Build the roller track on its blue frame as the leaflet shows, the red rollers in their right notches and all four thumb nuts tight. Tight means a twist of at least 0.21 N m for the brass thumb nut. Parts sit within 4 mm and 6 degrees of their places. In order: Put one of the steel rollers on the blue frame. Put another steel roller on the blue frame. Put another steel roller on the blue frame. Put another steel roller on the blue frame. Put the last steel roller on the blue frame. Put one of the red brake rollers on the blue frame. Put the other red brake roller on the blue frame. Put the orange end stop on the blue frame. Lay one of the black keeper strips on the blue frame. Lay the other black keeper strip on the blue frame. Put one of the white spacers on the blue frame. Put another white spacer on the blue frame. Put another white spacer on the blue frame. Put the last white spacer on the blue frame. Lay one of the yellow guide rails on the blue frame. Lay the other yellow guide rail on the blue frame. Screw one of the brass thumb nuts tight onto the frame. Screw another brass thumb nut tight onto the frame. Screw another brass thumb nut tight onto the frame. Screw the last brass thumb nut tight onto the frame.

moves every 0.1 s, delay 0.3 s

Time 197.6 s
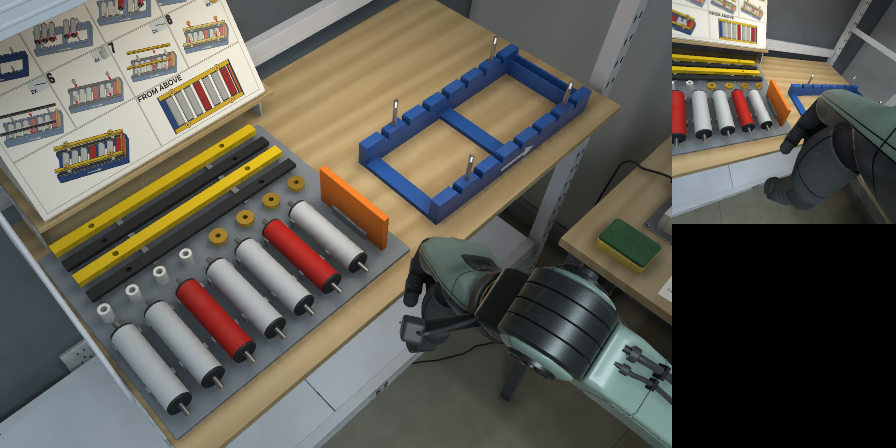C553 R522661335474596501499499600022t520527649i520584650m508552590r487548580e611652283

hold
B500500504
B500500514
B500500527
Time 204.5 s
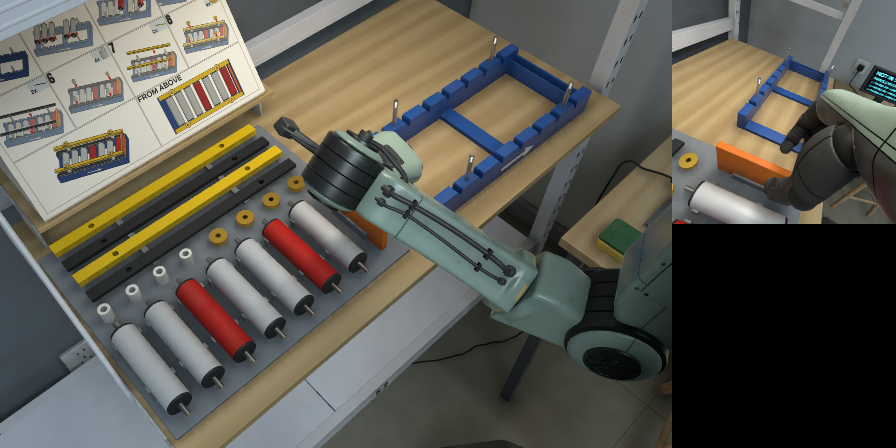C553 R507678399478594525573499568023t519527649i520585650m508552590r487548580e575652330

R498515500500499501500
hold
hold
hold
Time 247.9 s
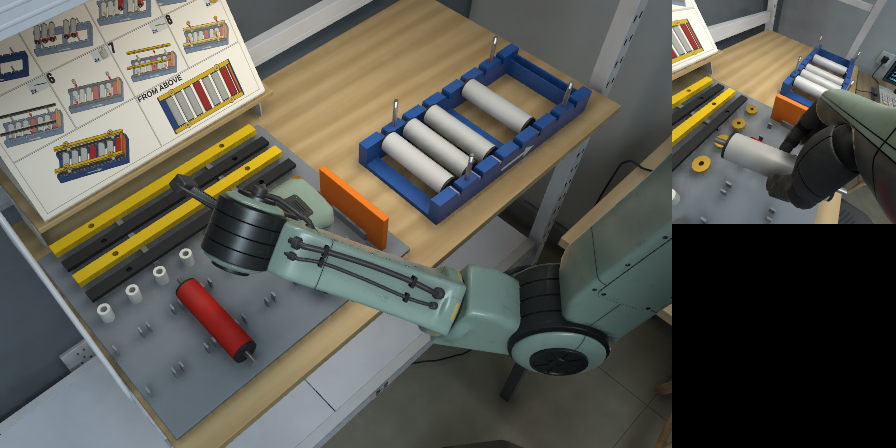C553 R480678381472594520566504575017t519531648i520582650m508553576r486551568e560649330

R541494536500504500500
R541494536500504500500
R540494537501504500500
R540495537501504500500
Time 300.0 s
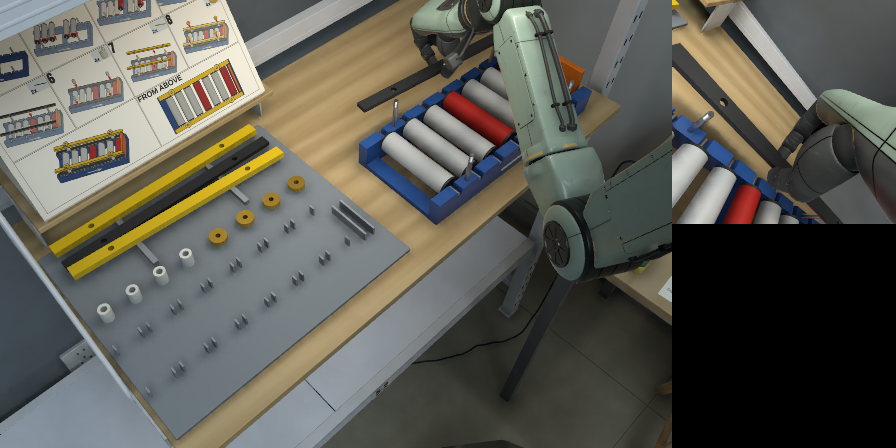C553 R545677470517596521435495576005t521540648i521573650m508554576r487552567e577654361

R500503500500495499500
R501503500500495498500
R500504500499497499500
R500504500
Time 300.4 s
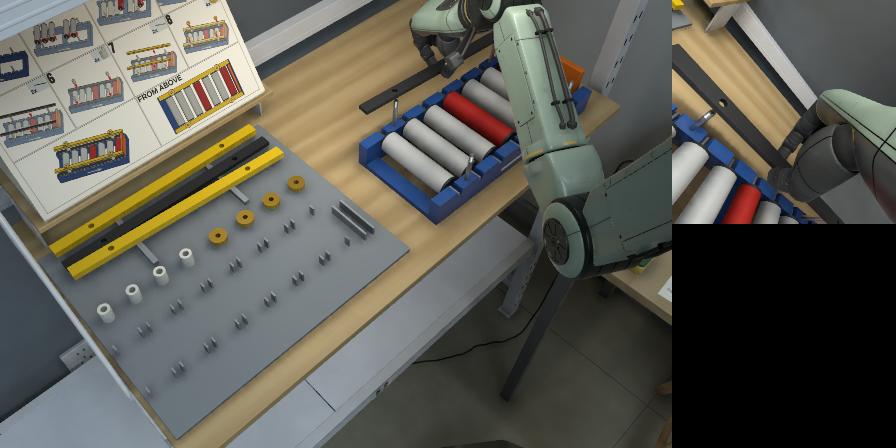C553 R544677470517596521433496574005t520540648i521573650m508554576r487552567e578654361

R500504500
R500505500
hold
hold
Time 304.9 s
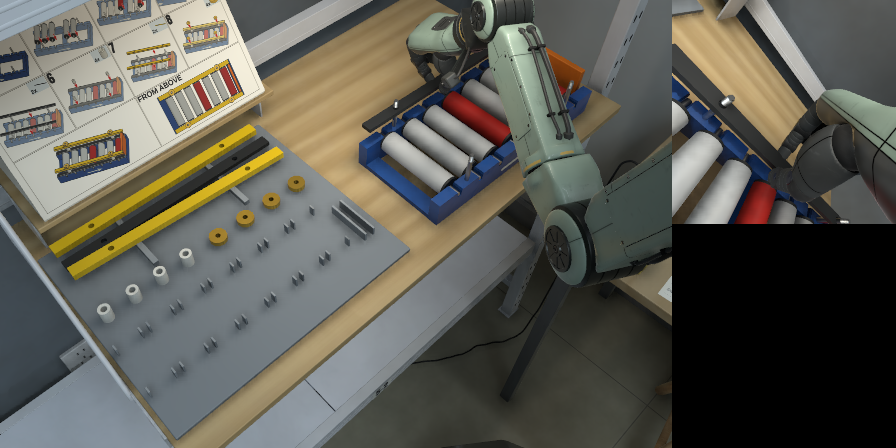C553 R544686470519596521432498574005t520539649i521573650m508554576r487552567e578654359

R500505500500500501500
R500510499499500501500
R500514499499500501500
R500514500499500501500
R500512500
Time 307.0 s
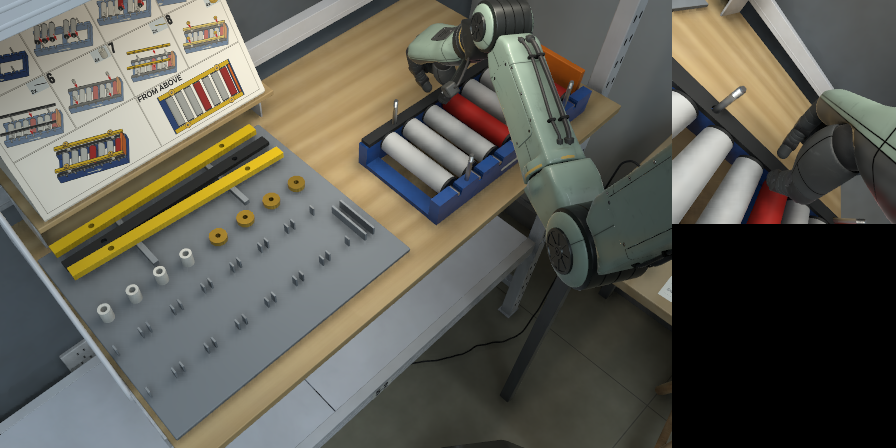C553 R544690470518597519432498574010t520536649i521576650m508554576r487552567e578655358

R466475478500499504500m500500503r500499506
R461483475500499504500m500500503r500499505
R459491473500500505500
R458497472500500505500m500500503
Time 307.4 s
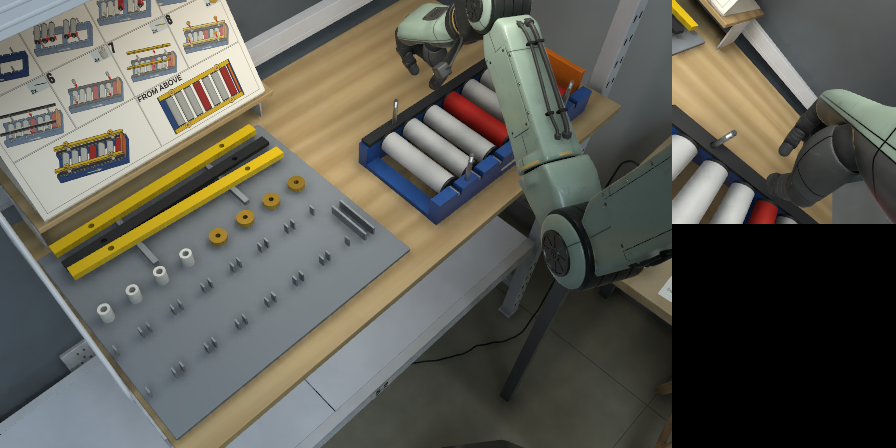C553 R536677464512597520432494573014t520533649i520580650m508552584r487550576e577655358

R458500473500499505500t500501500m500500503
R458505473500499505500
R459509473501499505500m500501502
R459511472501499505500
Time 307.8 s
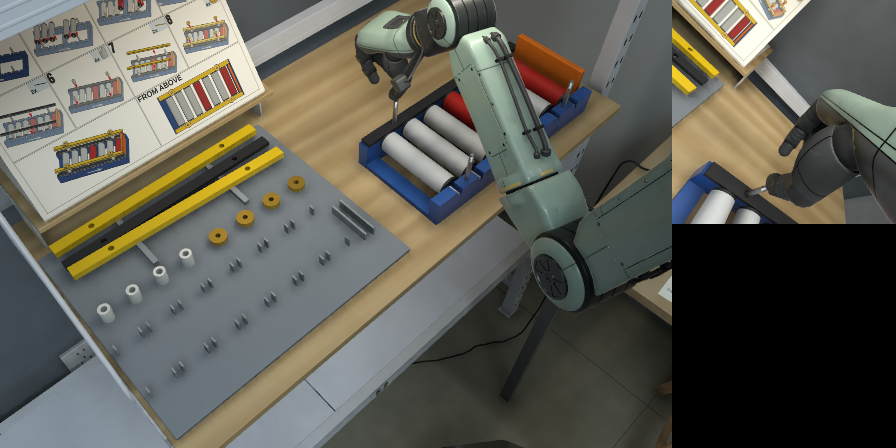C553 R517674452506598520433489573014t520533649i520580650m508551587r487549580e573656353

R459511473500499505500
R459512473500499505500
R459513473500499505500
R459512473500499505500
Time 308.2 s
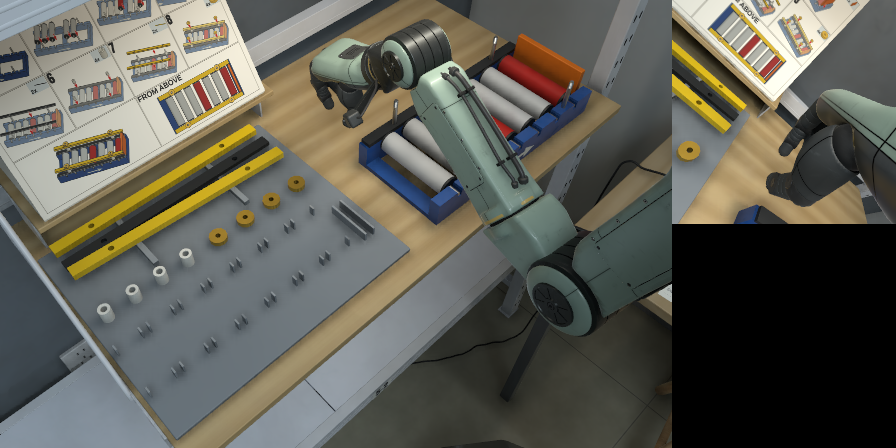C553 R498677440499598522433483572014t520533649i520580650m508552589r487549580e571657346

R459511473501499505500
R459511473501499505500
R459512472500499505500
R459512473500499506500
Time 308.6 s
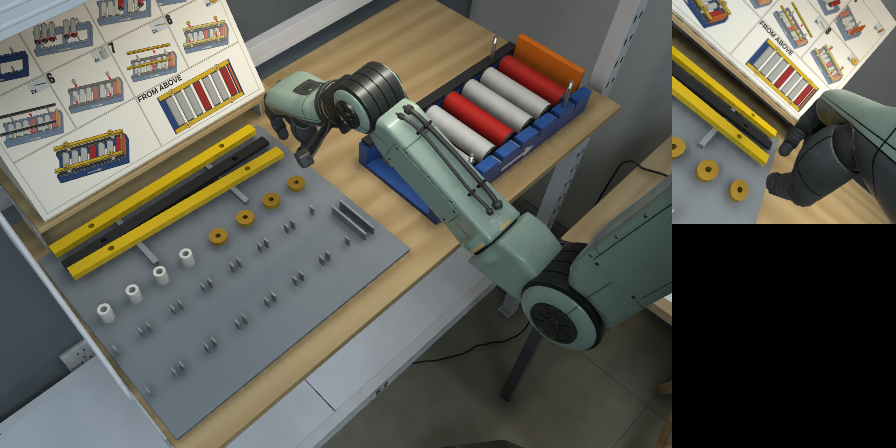C553 R480683428492597522433479571014t520533649i520580650m508552589r487549580e569658342

R460512473500499505500
R462511474500499505500
R465509477500500505500
R471508481501500504500
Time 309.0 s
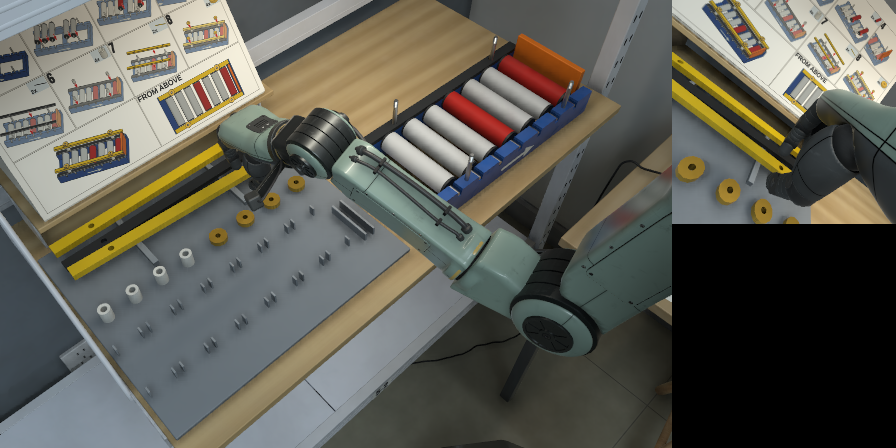C553 R461688416485596522434474571014t520533649i520580650m508552589r487549580e565657340

R478506486501499503500
R489503492
hold
R501501500
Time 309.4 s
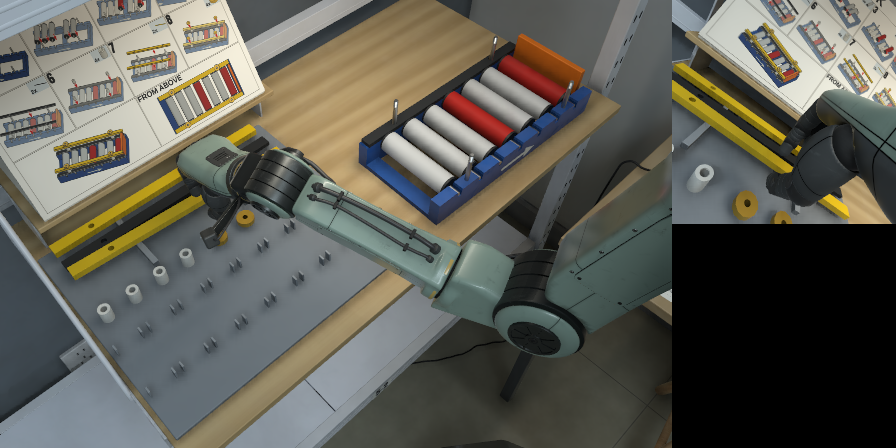C553 R447692406480595523436469570014t520533649i520580650m508552589r487549580e559656339

hold
Rt500507500i502504500
Rt502515497i502507501
Rt503518494i502508501
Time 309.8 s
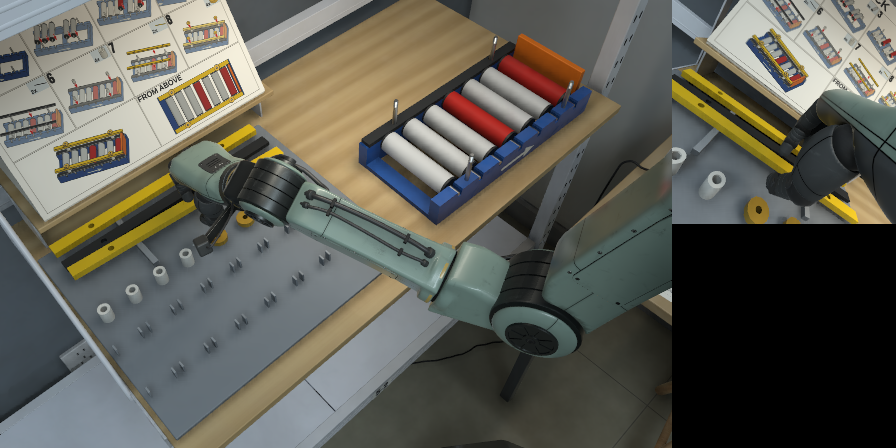C553 R445693405479595523436469570014t520533649i520580650m508552589r487549580e558656338

Rt503518493i502508501
Rt503517493i502508501
Rt502513495i502508501
Rt502511495i503508501
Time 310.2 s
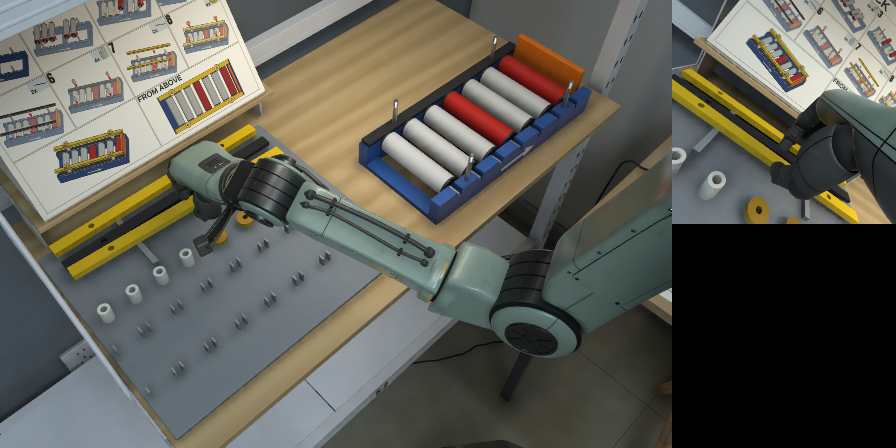C553 R445693405479595523436469570001t522550644i523587651m508552589r487549580e558656338

Rt502510495i502508500
Rt502510496i502508500
Rt502508496i501508499
Rt501507497i500508499
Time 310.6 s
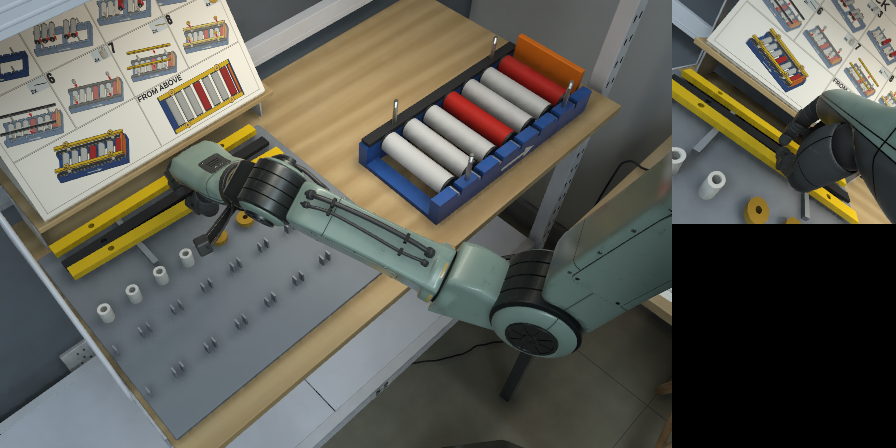C553 R445693405479595523436469570000t525567637i526598652m508552589r487549580e558656338

Ri500508499
Ri500508499
R500501501i500506499
R499507502t500499500i500504499
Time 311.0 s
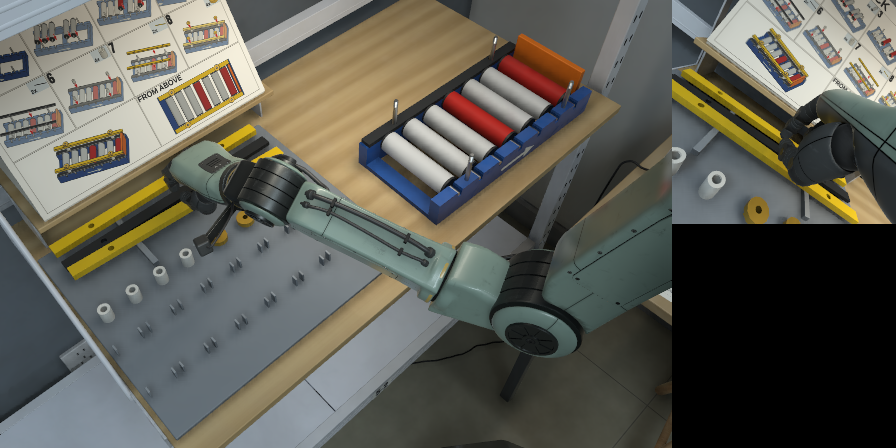C553 R445693405479595523436469570000t527576633i527608651m508552589r487549580e558656338

R497515504499500500500t499497501i500502500
R495519506
R495519506t500498501
R496516504
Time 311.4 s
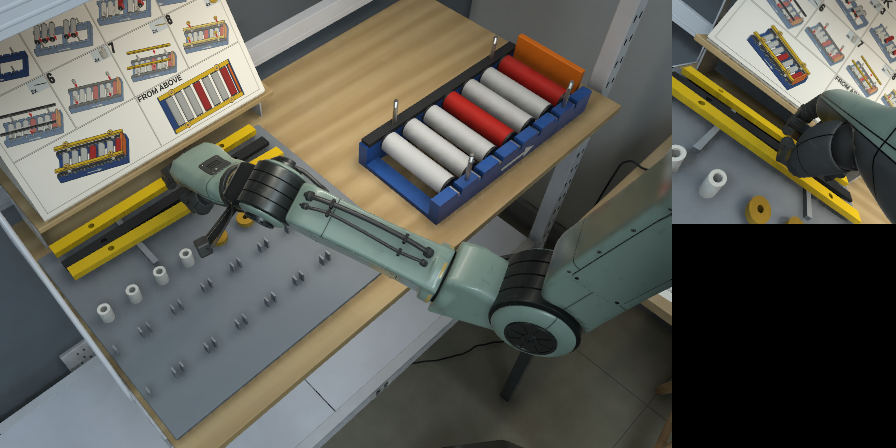C553 R445695406479595523435469570000t527578632i527616650m508552589r487549580e558655338

R499512501500500500500
R505505494498500498500
R511500488496500496500t499497501
R513498486495500495500t499494503
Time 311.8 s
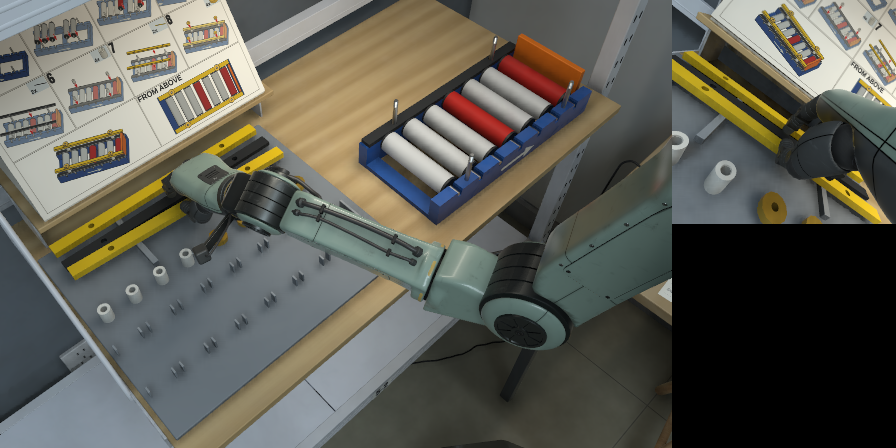C553 R443703408479595522435470570000t527576633i527617650m508552589r487549580e555655340

R512497487495500495500t500498501i501498500
R507497492t500501499i500499500
R502498498t501503498
R500495500
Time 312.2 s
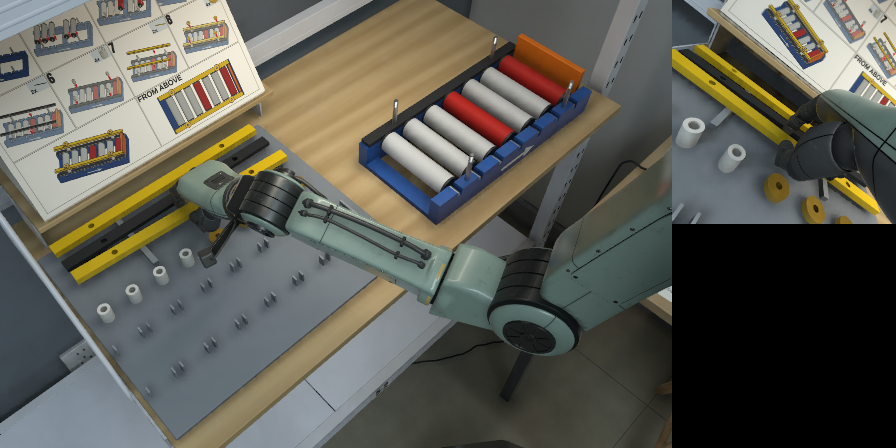C553 R447703403484597517434477572000t526573634i527617650m508552589r487549580e557655339

R500491501t500502499
R500489500t500502499
R500489500
R500493500
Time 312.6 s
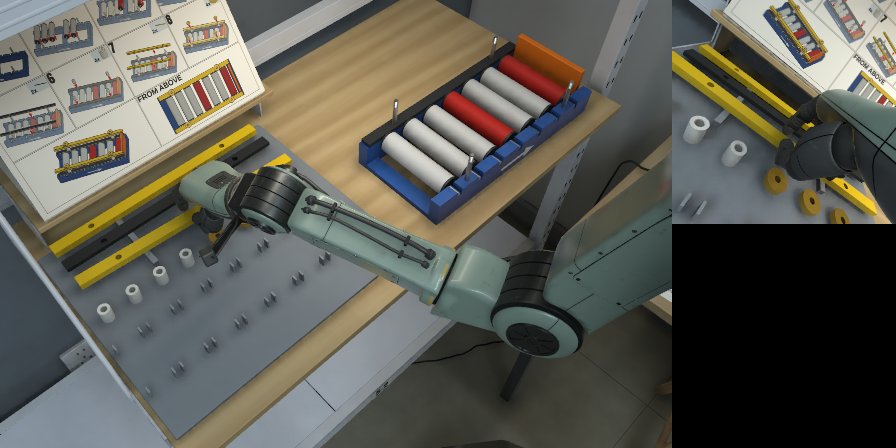C553 R449701401486598515434479572000t527575633i527616650m508552589r487549580e558656338

hold
hold
R494498508496500496500
R488496514492500493500
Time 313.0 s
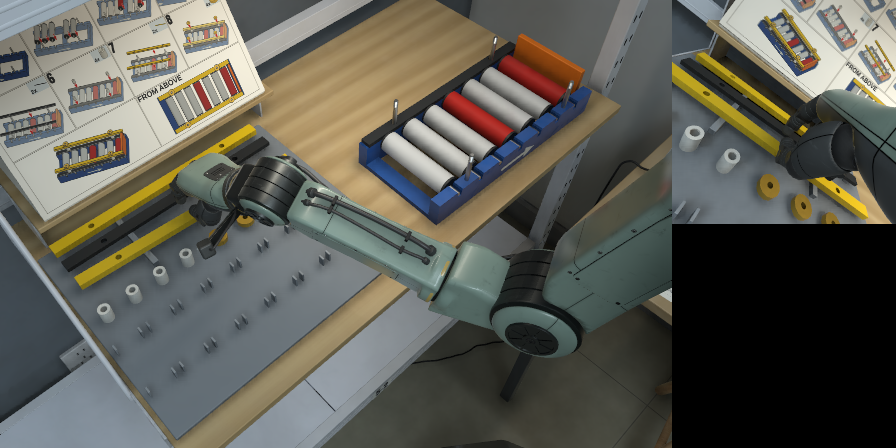C553 R448698401486598515434479572000t527577632i527616650m508552589r487549580e558656338

R485498516493500494500
R488505515495500495500
R493508509497500497500
R499509501
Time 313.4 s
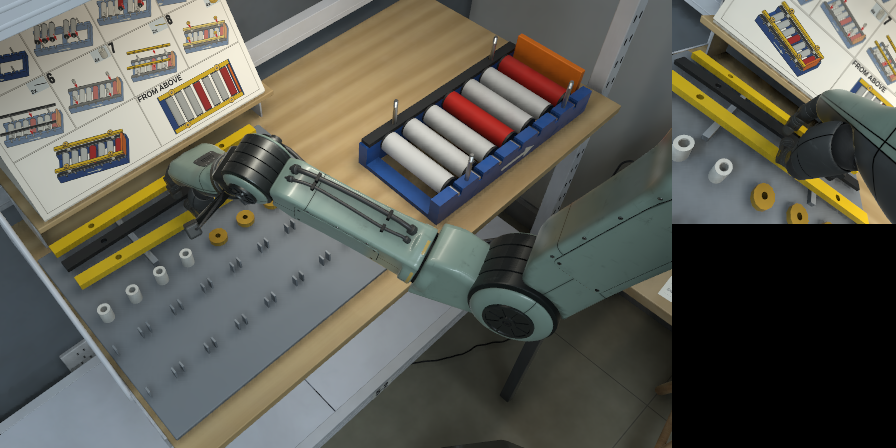C553 R445697405492599508433489573000t527577632i527616650m508552589r487549580e552653342

R508506491
R514503485
R510502489
R504500496i501496501
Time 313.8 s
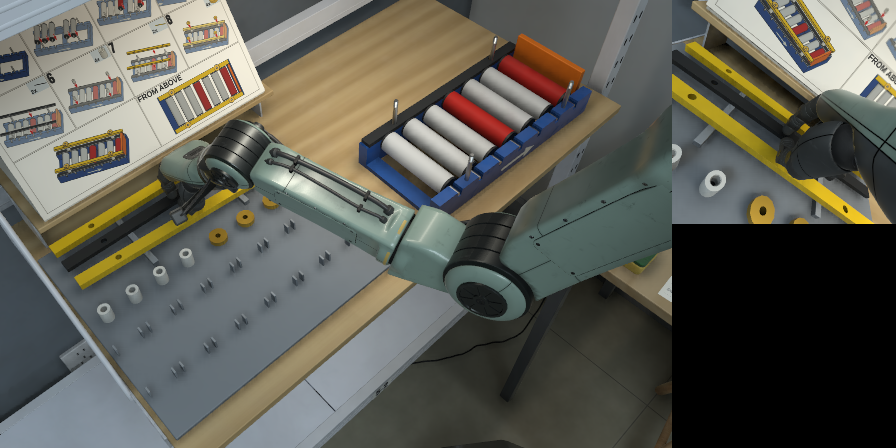C553 R443700408496600504432494573000t527577632i527617650m508552589r487549580e545649347

R500496500i500498501
R500492500i501500500
R500488500i500501500
R501489500
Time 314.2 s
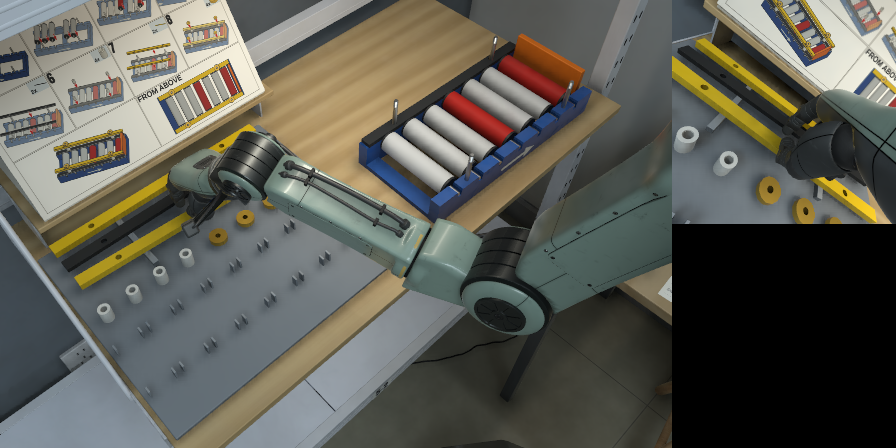C553 R447700404495600505432493573000t527577632i527615650m508552589r487549580e550652344

R500493500
hold
hold
hold
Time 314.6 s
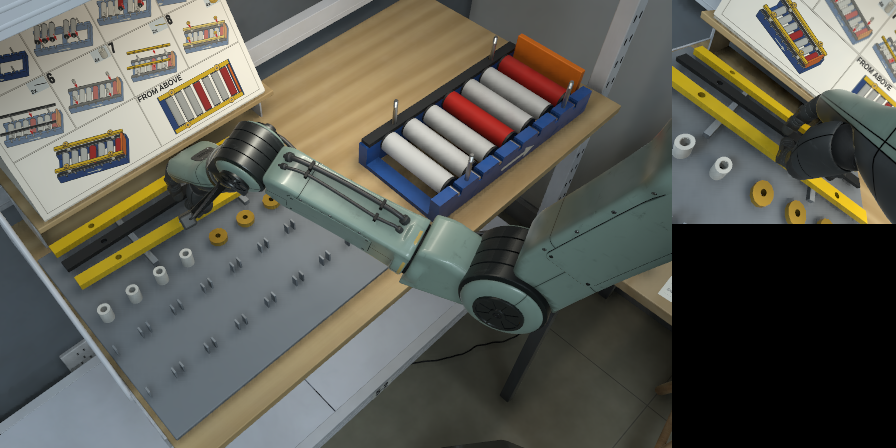C553 R447696404495600505432493573000t527577632i528616650m508552589r487549580e549652344

R493500507501500501500
R486501514502500502500
R485503515502500502500
R489506511502500501500
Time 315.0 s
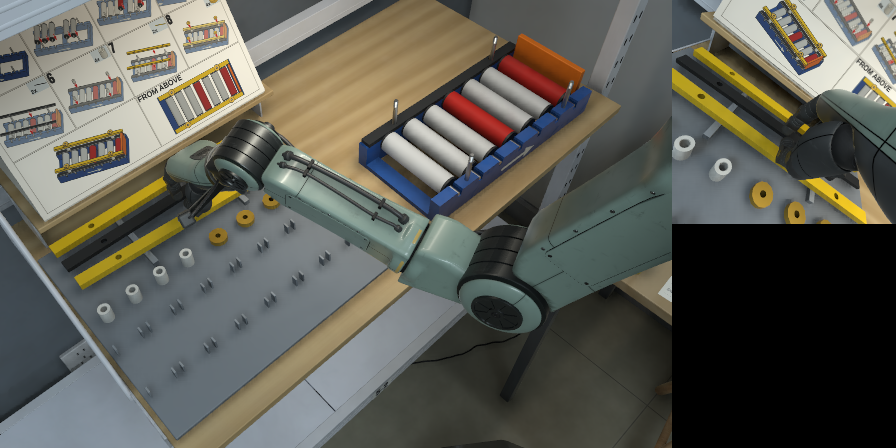C553 R446696404495600505432493573000t527577632i528616650m508552589r487549580e549652344

R494507506
R499508502
R500507501
R500506500
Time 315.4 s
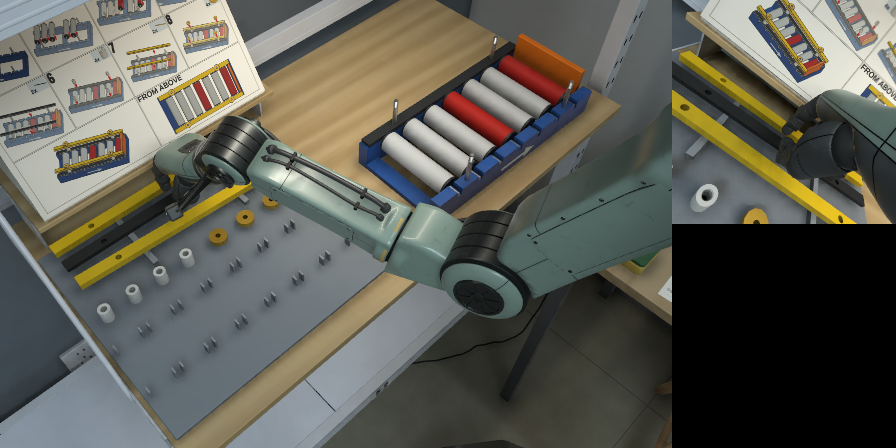C553 R440698410494600507432490573000t527577632i528616650m508552589r487549580e544649347

R501505499
R502506497
R506504493i499500500
R510503489i499501499
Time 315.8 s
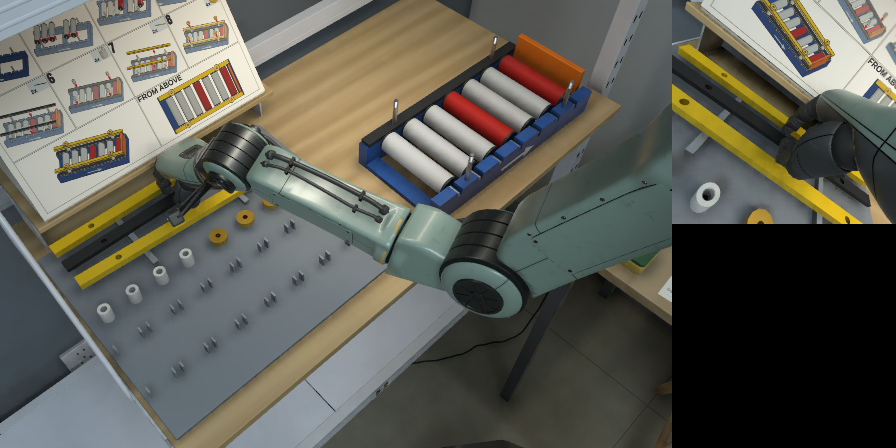C553 R440701410493599508433490573000t527577632i528616650m508552589r487549580e544649347

R508503492
R503501497i500499500
R500496501i500498501
R499492502
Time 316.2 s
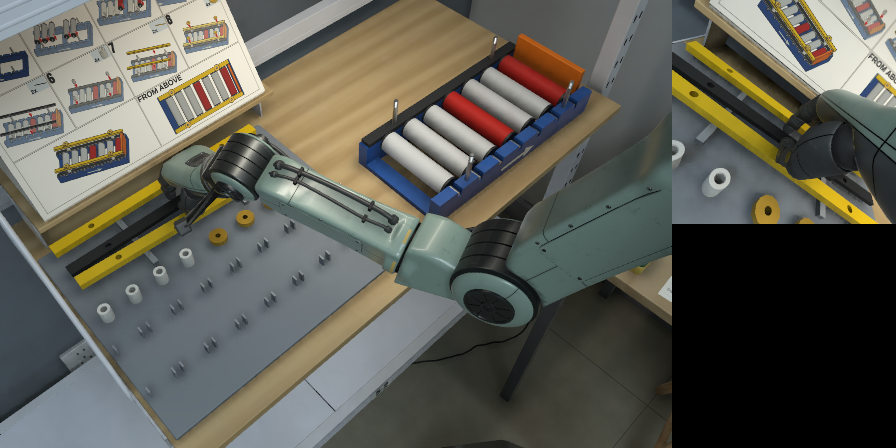C553 R443702407493599508433489573000t527577632i527619649m508552589r487549580e547650345

R500487500
R502484498i501500500
R502489498
hold
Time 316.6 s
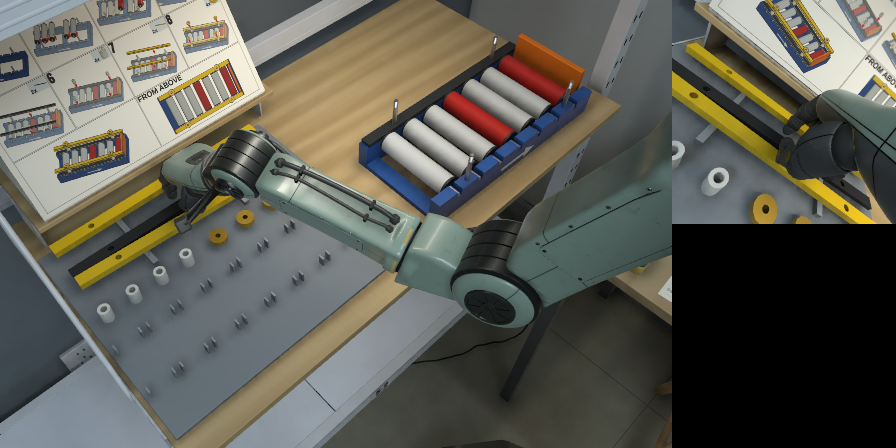C553 R443700408493599508433490573000t527577632i527617650m508552589r487549580e547651345

hold
hold
R499500500t496477512i492496500
R499500500501500500500t492461517i492492500
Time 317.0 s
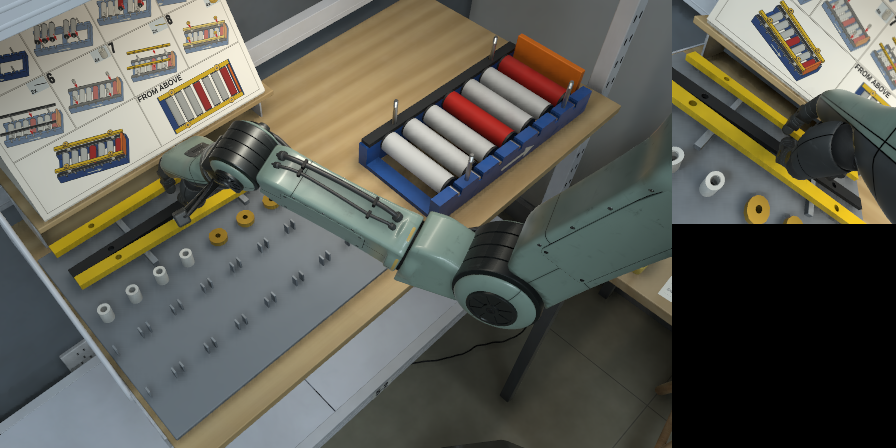C553 R444696407493599508433490573000t527577632i527617650m508552589r487549580e548651345

R498500500502500500500i494490500
R496500500503500500500t496483505i498490500
R493500501504500499500t499475501i500490500
R491500501506501499500t500475500i500489500
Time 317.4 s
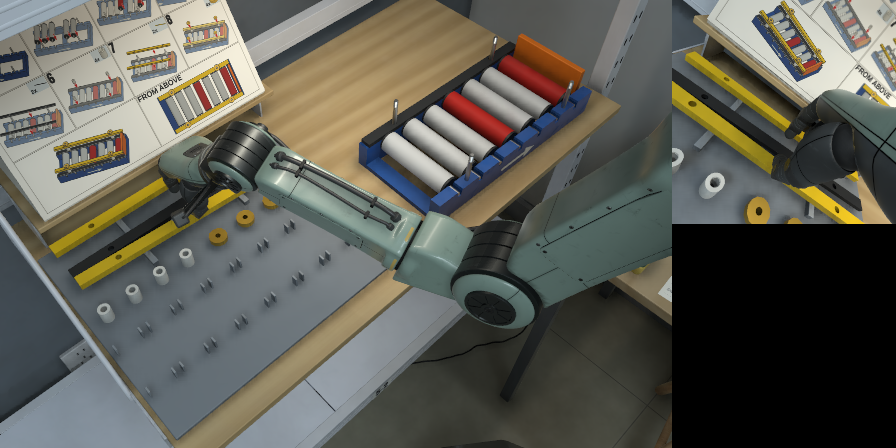C553 R443696407493599509433489573014t521549646i520611650m508552589r487549580e547651345

R488500500508501499500t500483500i500489500
R487500500508501498500t500498500i500489500
R486500500508501498500t500507500i500490500
R485500501508501499500t500510500i501490500
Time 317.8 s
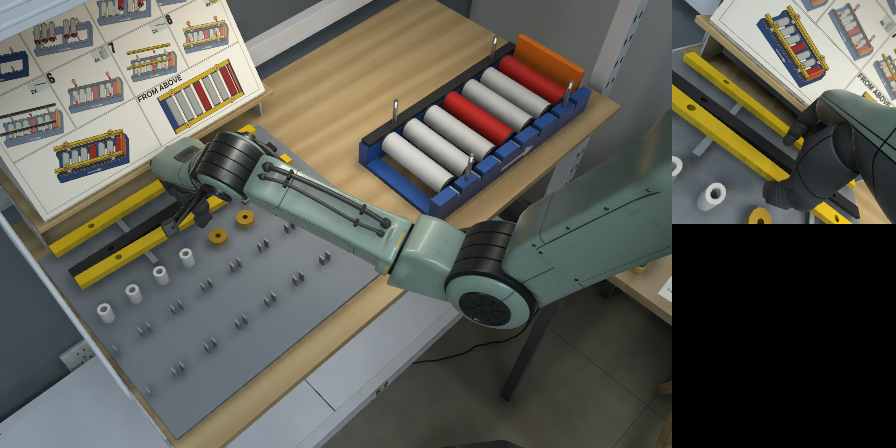C553 R440696408495599516433485573036t519520649i519597650m508552589r487549580e545650344

R486500501t500511500i501489500
R488500502502500500500t500511500i501489500
R491500502t500498500i501489500
R494500501i500494500
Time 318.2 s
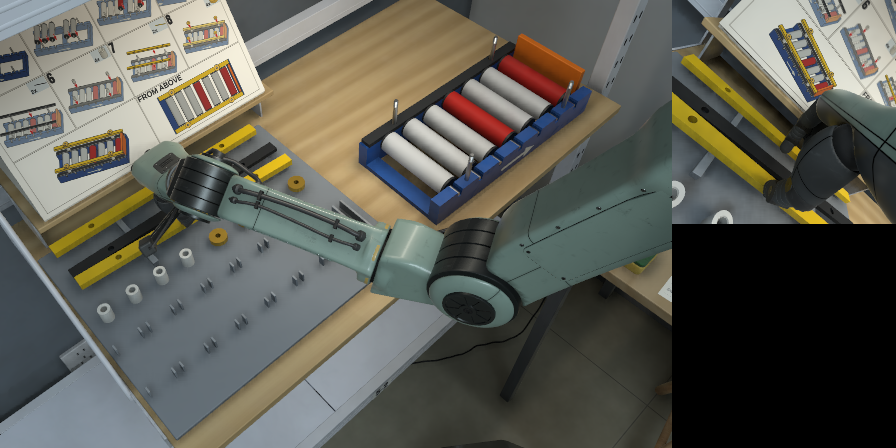C553 R433696408497596527434478571023t519526649i520584650m508552589r487549580e540647343

Rt500503499i500498499
Rt501511498i501496498m500500499r500500499
Rt501514498i501493498m500500496r500500496
Rt501507499i501496499
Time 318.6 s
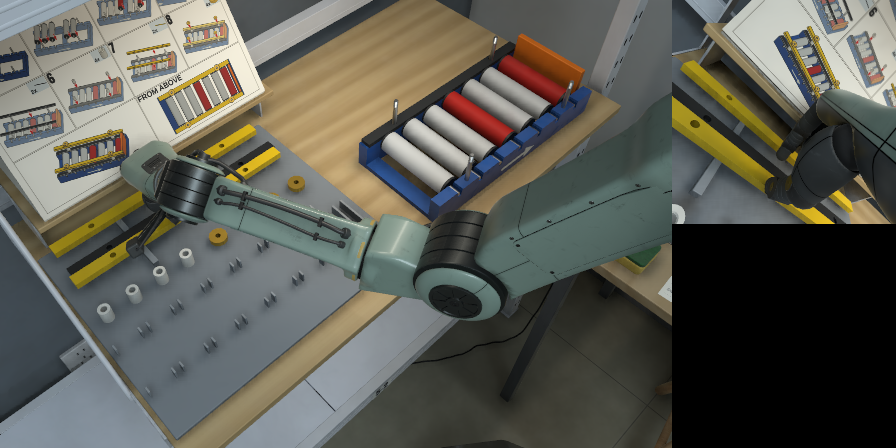C553 R430696409497596528434477571016t519527649i521572650m508552589r487549580e536645344

Rt500503500m500500496r500500497
Rt500502500i500498500m500500497r500500498
Rt500504499i500497499m500500497r500501498
Rt499499501i499504502m499500506r500499505
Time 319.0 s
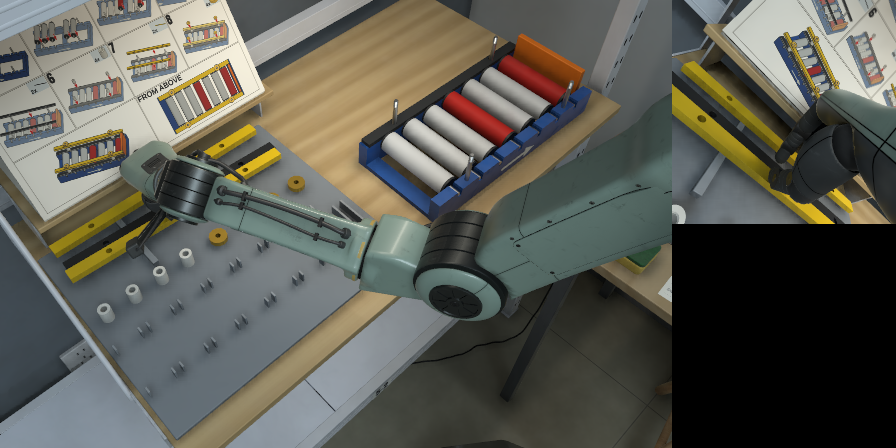C553 R430696409497596528434477571000t520540647i522567648m508552586r487549576e536645344

Rt499500501
Rt500502500i500499500m500500504r500500503
R501498500499500500500t500499500i500501500r500500501
R505492499497500500500t500500501m500500501
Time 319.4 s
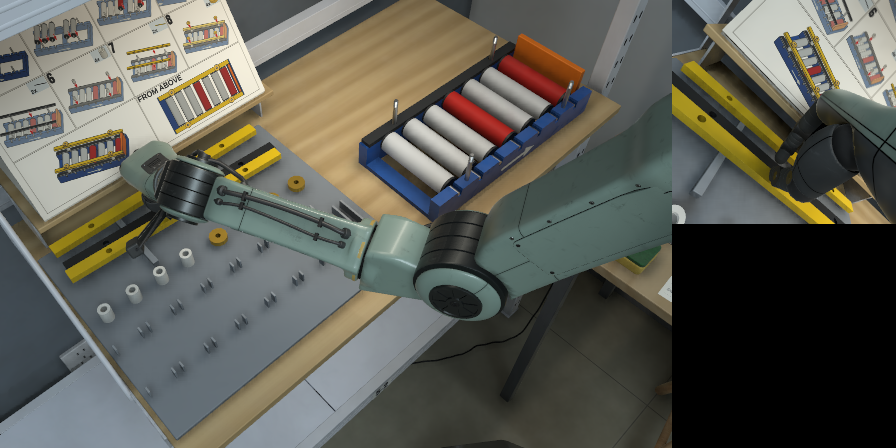C553 R430696409497596528434477571000t520541648i522568649m508552587r487548577e536645344

R511488499494501500500m500500501r500500501
R517491500489502500500
R521495500486502501500t500501500
R522497499487501501500
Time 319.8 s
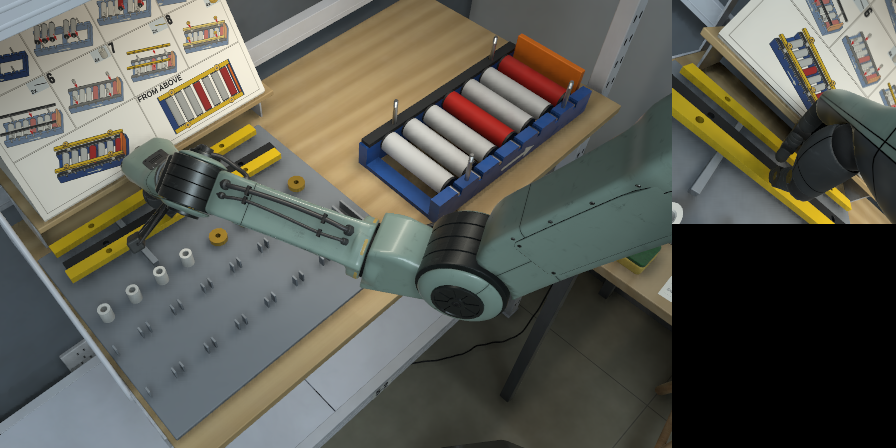C553 R431694408497597525434479572001t519541649i522570650m508552590r487548580e536645344

R518498498490500500500
R510498498494500500500
hold
hold
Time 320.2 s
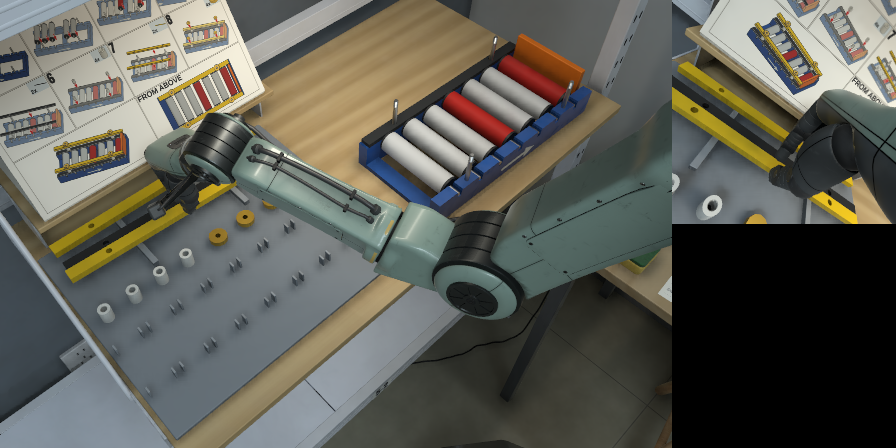C553 R440692407496600507435492576000t519542649i522570650m508552590r487548580e542648346

hold
hold
hold
R501501501
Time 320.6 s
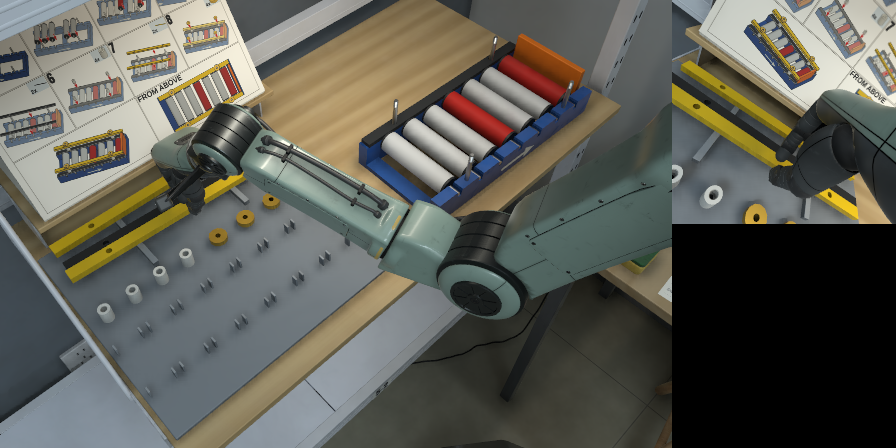C553 R442692407496600504435495576000t519542649i522570650m508552590r487548580e543648347

hold
hold
hold
Rt502514496i501504500
Rt503518493
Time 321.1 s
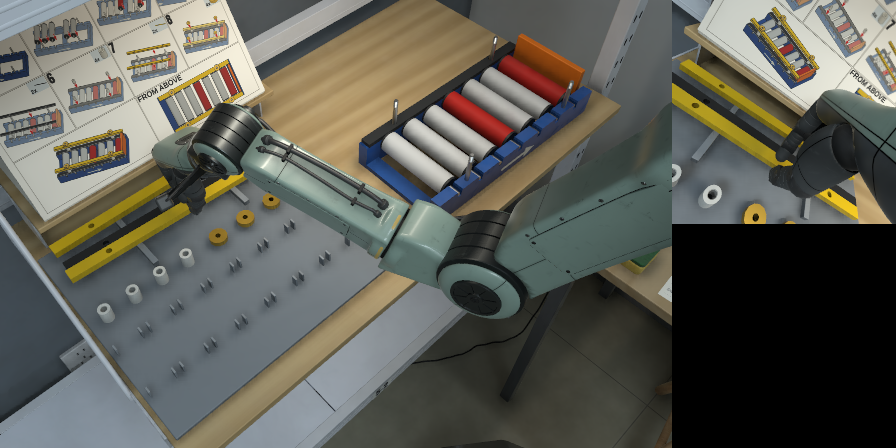C553 R442692407496600504435495576000t519542649i522570650m508552590r487548580e543648347

Rt504518493i501508502
Rt504517492i501508502
Rt503515492i501508502
Rt503513493i502508502
Rt502509495i502508501
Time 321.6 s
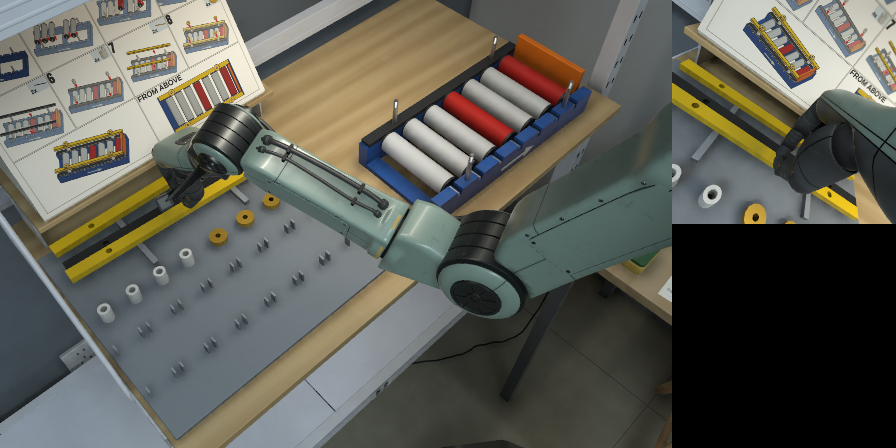C553 R442692407496600504435495576000t522559643i523575651m508552590r487548580e543648347

Ri502506501
Ri502505500
Ri501505500
hold
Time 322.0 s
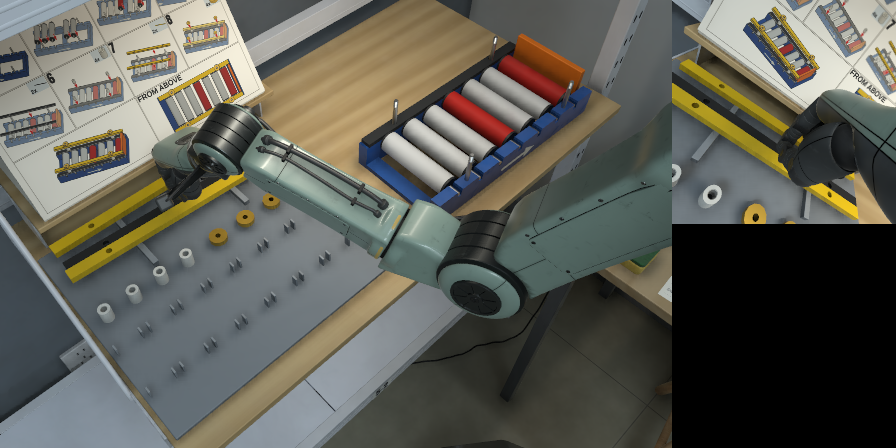C553 R442692407496600504435495576000t526574636i525587653m508552590r487548580e543648347

Ri500505500
Ri500505500
Ri500505499
Ri500504499
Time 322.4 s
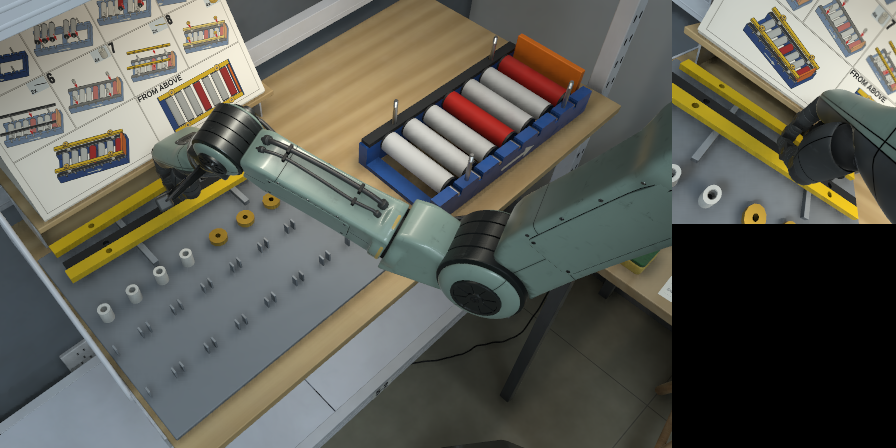C553 R442692407496600504435495576000t526576634i526593653m508552590r487548580e543648347

Ri500505499
R500499500i501507499
Ri501508499
Ri500508499
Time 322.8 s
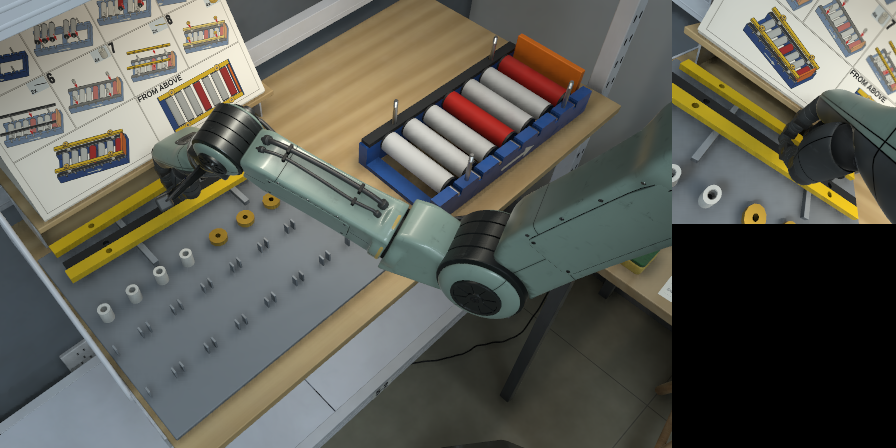C553 R442692407496600504435495576000t527576634i526599653m508552590r487548580e543648347

Rt500502498i500508499
R499502500i500507499
R498506501i500505499
R498509502i500503499
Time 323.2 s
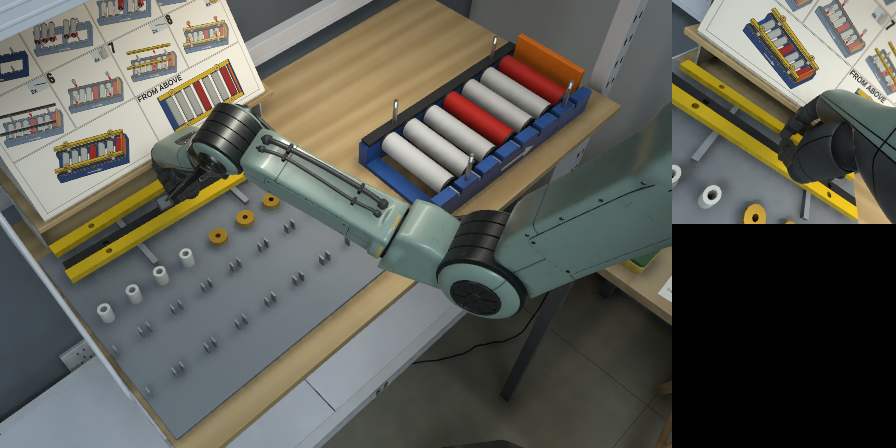C553 R442692407496600504435495576000t527577634i527609651m508552590r487548580e543648347

R498511503500501500500t500499500
R499512502
R499510501t500498500
R500506501
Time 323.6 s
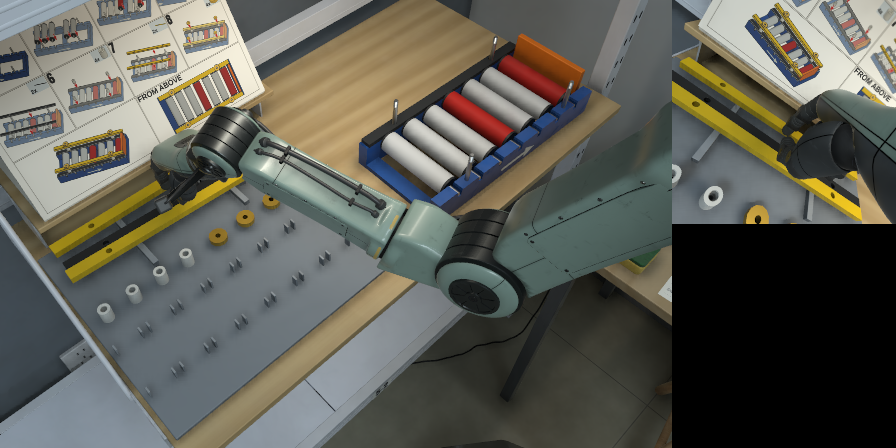C553 R441694408496600504435495576000t527578632i527616650m508552590r487548580e543648347

hold
Rt500500499
Rt500501499
hold
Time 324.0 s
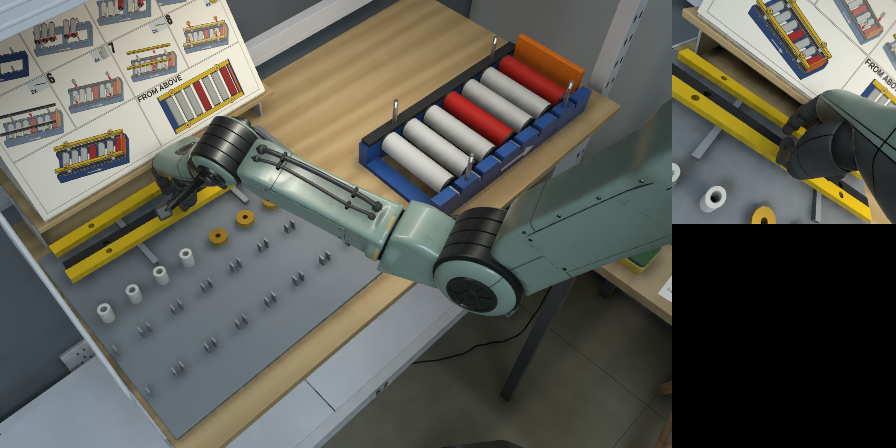C553 R440698408497600504436495577000t527576632i527616650m508552590r487548580e542648347

R500502500t500502499
R501506500
R501507499t500501499
R501506499
R504504496
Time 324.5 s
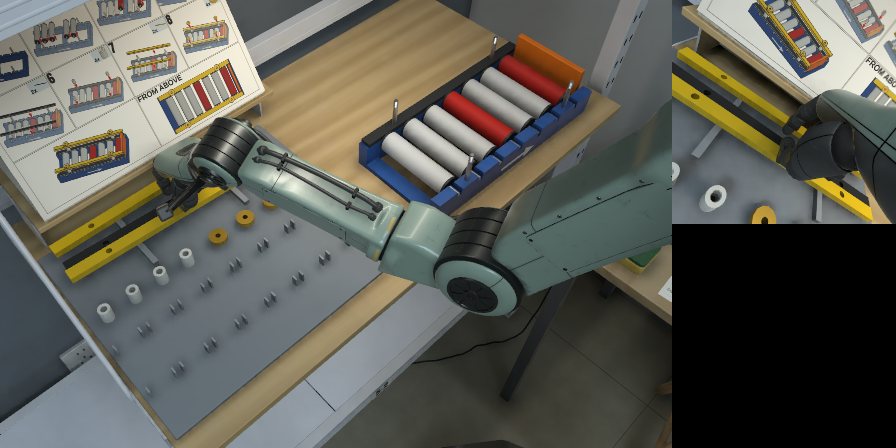C553 R441699408497600504436495577000t527578631i527617650m508552590r487548580e542648347

R509502490
R510501489t500501499
R505500494i500498501
R500498499i500497501
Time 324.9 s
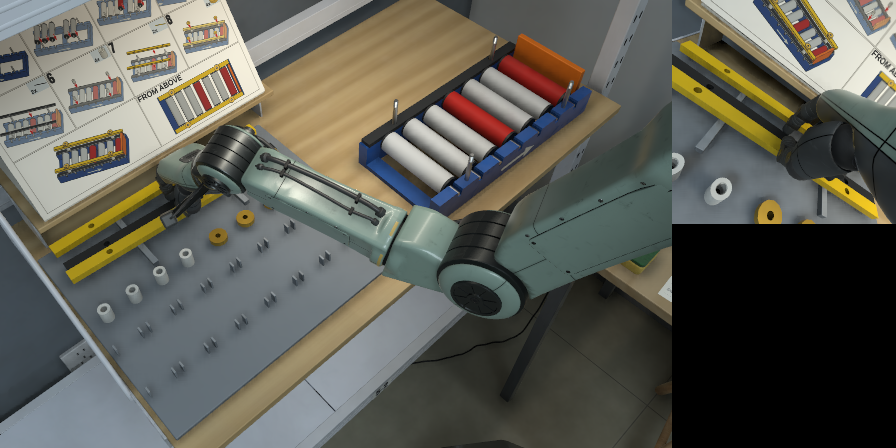C553 R442701407497600504436495577000t527578630i527617650m508552590r487548580e543648347

R498495502
R499494500
R502494496i500501500
R505496491
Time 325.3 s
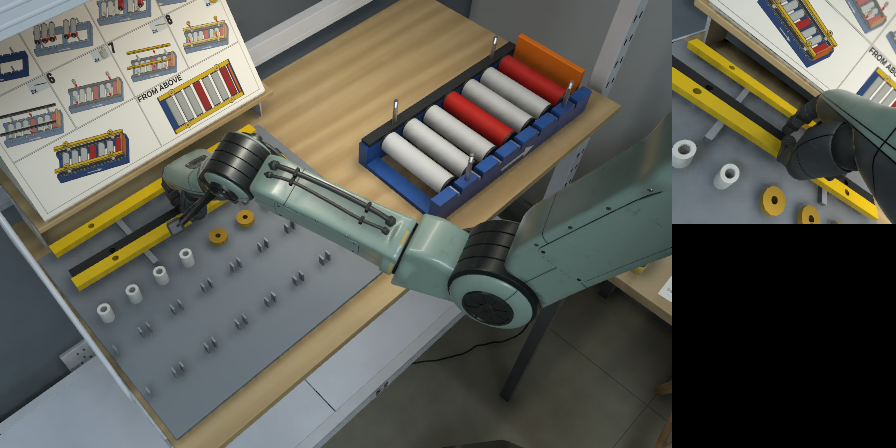C553 R444701405496600504436495577000t527579629i527616650m508552590r487548580e546650345

R508499489
R511501487i500501499
R513502485
R511501487
